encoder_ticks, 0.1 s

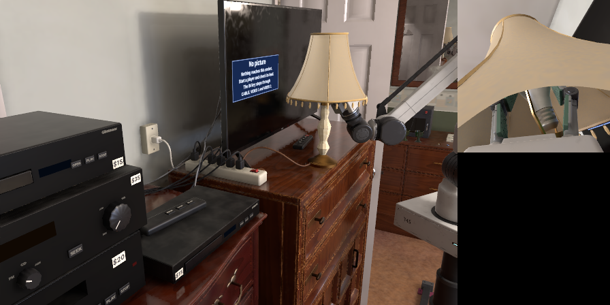R joints 27 1 134 -9 -59 41, 515 -214 1562, 52 -12 84, 13 -97 -22, 54. Torso joints 419. Base. Camera 1360 800 1693, -41 -86 -30, -90 43 -2
2360,2056,3577,1945,1380,2515,54,419,0,0,2048

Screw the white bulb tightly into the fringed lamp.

2280,2052,3576,2144,1391,2146,53,419,0,0,2048
